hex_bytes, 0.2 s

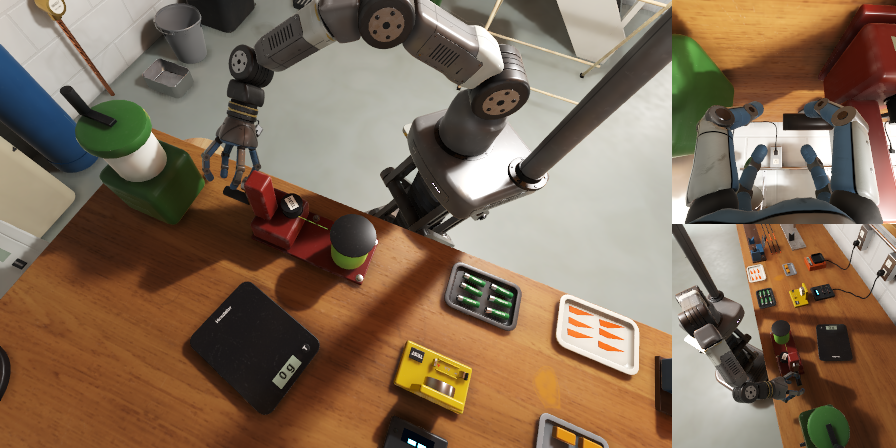R -200 603 387, -26 66 -71, 50 -54 -68, 62, tips 0 -38 123, 37 0 123, 0 38 123, -38 0 123. Camera 721, 5 90 42, 100 -5 0

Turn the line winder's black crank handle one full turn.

7F080A8C47E27E7835821800800800800800800800800800800800800
